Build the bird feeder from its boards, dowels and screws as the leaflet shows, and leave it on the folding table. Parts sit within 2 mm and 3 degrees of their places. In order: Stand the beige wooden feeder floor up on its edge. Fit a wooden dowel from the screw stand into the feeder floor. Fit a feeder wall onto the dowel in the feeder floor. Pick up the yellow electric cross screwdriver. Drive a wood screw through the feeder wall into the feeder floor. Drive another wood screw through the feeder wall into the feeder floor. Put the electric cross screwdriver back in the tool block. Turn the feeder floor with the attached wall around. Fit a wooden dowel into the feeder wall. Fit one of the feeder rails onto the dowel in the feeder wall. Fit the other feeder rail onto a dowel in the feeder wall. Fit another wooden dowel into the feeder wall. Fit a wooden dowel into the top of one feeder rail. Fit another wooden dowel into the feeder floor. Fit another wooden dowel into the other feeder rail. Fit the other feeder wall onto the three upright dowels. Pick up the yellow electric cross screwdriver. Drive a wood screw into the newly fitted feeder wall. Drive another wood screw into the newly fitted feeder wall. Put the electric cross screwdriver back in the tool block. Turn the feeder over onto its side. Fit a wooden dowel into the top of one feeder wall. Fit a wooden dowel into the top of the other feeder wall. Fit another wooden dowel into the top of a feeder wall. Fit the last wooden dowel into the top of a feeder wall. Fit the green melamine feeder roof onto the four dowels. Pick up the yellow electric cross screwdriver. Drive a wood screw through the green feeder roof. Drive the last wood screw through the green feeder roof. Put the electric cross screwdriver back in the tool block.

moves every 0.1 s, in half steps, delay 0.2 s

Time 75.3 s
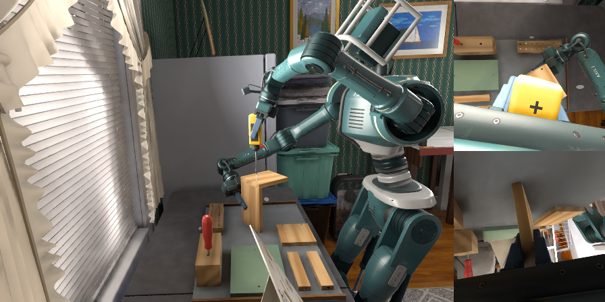C513 R517631551542559431586500551015e562576608 L522557539462592509527502596042e560490463

L500524500e496504504
L500522500e498502504
L500514500
L502512500
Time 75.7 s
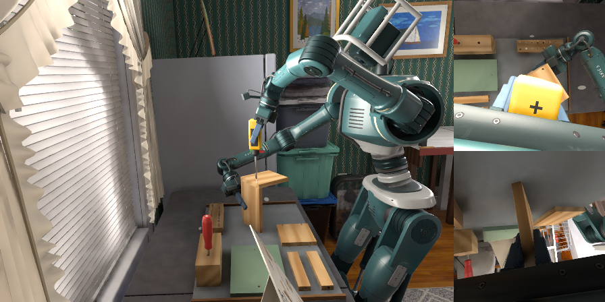C513 R517631551542559431586500551015e562575608 L522562540462592509527502596042e559491463

L500516500
L500520498
L500524498
L500528498
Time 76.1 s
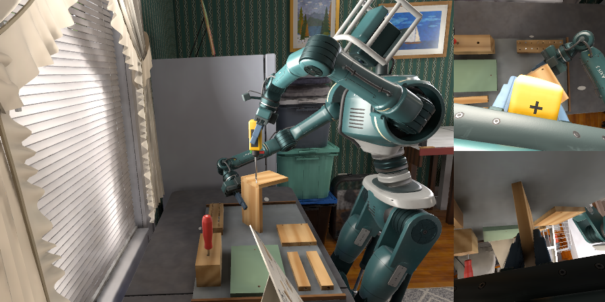C513 R517631552541559431586500551015e562575608 L522562540462592509527502596042e559492463

L498530498
L498534500
L498536500
L498536498
